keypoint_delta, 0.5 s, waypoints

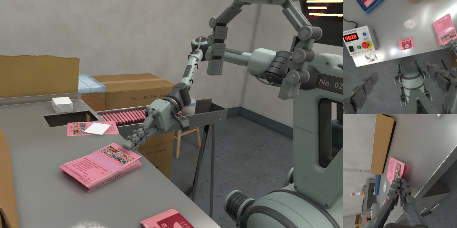R -80 339 663, -55 42 -72, 26 91 33, 2. L 110 81 366, 0 100 0, -56 0 83, 116. Camera 1121, 3 34 94, 100 -9 0

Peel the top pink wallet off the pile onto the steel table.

R483419479513540516513529517 L500500500
